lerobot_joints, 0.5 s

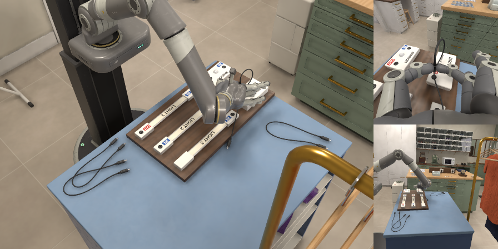R joints 2 50 0 91 30 99 -83, 583 224 974, -28 87 -42, 95 30 -1, 4, tips 0 -17 158, 30 94 177, 0 11 161, -30 93 177. Torso joints 768. Base. Camera 1172 -621 1988, -46 43 -77, 72 70 -3
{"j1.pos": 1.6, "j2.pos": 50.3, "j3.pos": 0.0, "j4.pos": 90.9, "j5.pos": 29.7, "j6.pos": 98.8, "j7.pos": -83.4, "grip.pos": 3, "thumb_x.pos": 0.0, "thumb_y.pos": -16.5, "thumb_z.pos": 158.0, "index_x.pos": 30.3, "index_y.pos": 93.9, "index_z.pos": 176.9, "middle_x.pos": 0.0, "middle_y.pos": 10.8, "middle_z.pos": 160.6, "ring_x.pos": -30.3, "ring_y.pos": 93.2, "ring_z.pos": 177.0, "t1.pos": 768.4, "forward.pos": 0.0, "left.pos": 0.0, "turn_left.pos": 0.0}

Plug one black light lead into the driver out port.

{"j1.pos": -0.4, "j2.pos": 39.5, "j3.pos": -4.3, "j4.pos": 115.6, "j5.pos": 64.3, "j6.pos": 79.0, "j7.pos": -84.6, "grip.pos": 0, "thumb_x.pos": 0.0, "thumb_y.pos": 3.6, "thumb_z.pos": 144.0, "index_x.pos": 30.3, "index_y.pos": 94.7, "index_z.pos": 176.0, "middle_x.pos": 0.0, "middle_y.pos": -20.2, "middle_z.pos": 136.6, "ring_x.pos": -30.3, "ring_y.pos": 94.1, "ring_z.pos": 176.1, "t1.pos": 768.0, "forward.pos": 0.2, "left.pos": 0.0, "turn_left.pos": 0.0}
